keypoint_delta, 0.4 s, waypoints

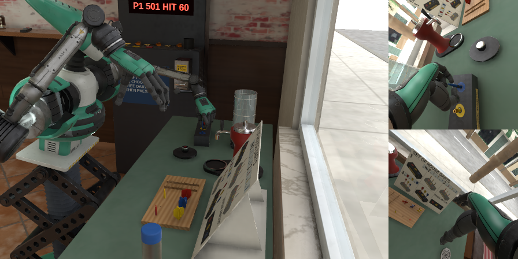R -125 263 858, 0 100 0, 99 0 -16, 96, tips 15 -12 123, 21 106 124, 4 106 125, -13 107 122, -28 104 102. L 59 592 1558, 7 100 6, -42 -2 91, 5, tips 18 -32 106, 18 -61 108, 7 -44 67, -10 -41 60, -22 -40 53. Base. Camera 669, 1 36 93, 100 -2 0

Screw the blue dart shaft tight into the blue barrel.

R500500500t500500500 L502499497475499501508498522t500500501i500500500m499501507r500501506l501501505 B500500500
